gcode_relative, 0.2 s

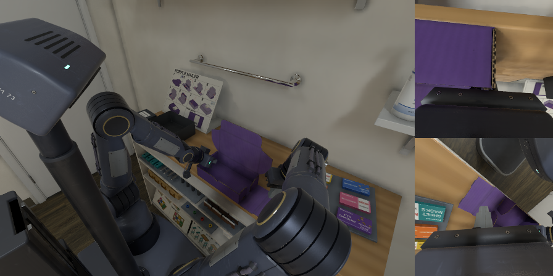R 428 -180 870, -3 31 -95, -69 68 24, 0. L 468 136 809, 74 1 -67, -1 100 0, 9. Base. Camera -38 -356 1433, 57 59 -58, 70 -71 -3

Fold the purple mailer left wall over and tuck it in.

T1 G91 G1 X-1.5 Y-18.3 Z-1.2 A2.7 B2.4 C-7.9 S0.0
T2 G91 G1 X-0.1 Y-0.3 Z0.1 A0.0 B0.0 C0.0 S4.5
